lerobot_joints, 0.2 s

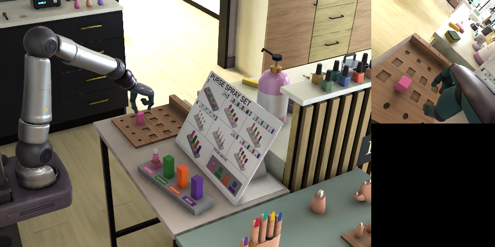R joints -31 16 -4 107 -30 26 46, 519 203 114, 0 0 -100, 100 8 0, 25, tips 15 19 124, 15 74 125, 7 44 74, -10 41 66, -21 39 60. Torso joints 558. Base. Camera -84 -1344 1033, 39 76 -51, 89 -45 1
{"j1.pos": -30.5, "j2.pos": 15.6, "j3.pos": -3.8, "j4.pos": 107.0, "j5.pos": -29.8, "j6.pos": 25.5, "j7.pos": 45.7, "grip.pos": 26, "thumb_x.pos": 14.7, "thumb_y.pos": 19.1, "thumb_z.pos": 123.8, "index_x.pos": 15.2, "index_y.pos": 74.5, "index_z.pos": 125.5, "middle_x.pos": 6.7, "middle_y.pos": 43.6, "middle_z.pos": 73.9, "ring_x.pos": -9.5, "ring_y.pos": 40.6, "ring_z.pos": 65.5, "little_x.pos": -21.3, "little_y.pos": 39.4, "little_z.pos": 59.9, "t1.pos": 557.5, "forward.pos": 0.0, "left.pos": 0.0, "turn_left.pos": 0.0}

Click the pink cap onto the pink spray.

{"j1.pos": -39.6, "j2.pos": 22.0, "j3.pos": -7.7, "j4.pos": 101.7, "j5.pos": -33.3, "j6.pos": 27.3, "j7.pos": 55.4, "grip.pos": 26, "thumb_x.pos": 14.9, "thumb_y.pos": 18.9, "thumb_z.pos": 123.8, "index_x.pos": 14.9, "index_y.pos": 74.7, "index_z.pos": 125.5, "middle_x.pos": 6.7, "middle_y.pos": 43.6, "middle_z.pos": 74.0, "ring_x.pos": -9.5, "ring_y.pos": 40.7, "ring_z.pos": 65.0, "little_x.pos": -21.2, "little_y.pos": 39.1, "little_z.pos": 59.4, "t1.pos": 557.7, "forward.pos": -0.1, "left.pos": 0.1, "turn_left.pos": 0.0}
